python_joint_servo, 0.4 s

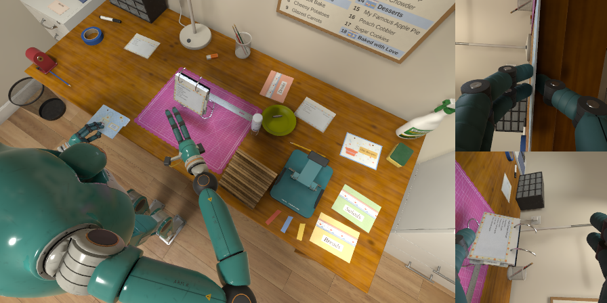R joints 26 80 -37 132 -20 6 96, 397 -121 283, 47 87 -15, 17 8 98, 120, tips 0 -69 145, 12 68 146, -12 68 147. L joints -20 54 -42 98 -124 -53 159, 272 322 4, 97 -25 0, 0 -1 -100, 0, tips 0 10 146, 12 -5 147, -12 -5 147. Torso joints 485. Base. Camera 218 -458 948, 28 20 -94, 55 -83 -1
right.servo_j([0.452, 1.401, -0.651, 2.299, -0.357, 0.112, 1.683])
right.gripper.move(0.120)
right.move_thumb(0.000, -0.069, 0.145)
right.move_index(0.012, 0.068, 0.146)
right.move_middle(-0.012, 0.068, 0.147)
left.servo_j([-0.344, 0.937, -0.729, 1.712, -2.161, -0.924, 2.772])
left.gripper.move(0.000)
left.move_thumb(0.000, 0.010, 0.146)
left.move_index(0.012, -0.005, 0.147)
left.move_middle(-0.012, -0.005, 0.147)
torso.move(0.485)
base.move(0.000, 0.000, 0.000)

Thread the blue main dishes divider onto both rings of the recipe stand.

right.servo_j([0.451, 1.401, -0.650, 2.299, -0.357, 0.112, 1.682])
left.servo_j([-0.373, 0.962, -0.713, 1.769, -2.143, -0.914, 2.746])
left.move_thumb(0.000, -0.004, 0.138)
left.move_index(0.012, 0.007, 0.141)
left.move_middle(-0.012, 0.008, 0.141)
